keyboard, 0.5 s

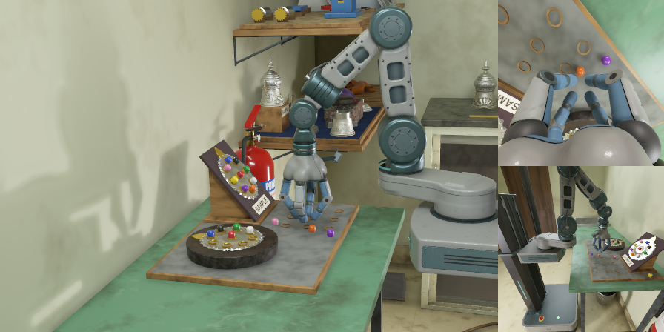R 117 619 1729, 0 100 0, -34 0 -94, 27, tips 0 -23 157, 23 0 157, 0 23 158, -23 0 157. Base. Camera 688, -1 27 96, 100 5 0

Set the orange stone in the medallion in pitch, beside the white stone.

> d13 f8 w6 e1
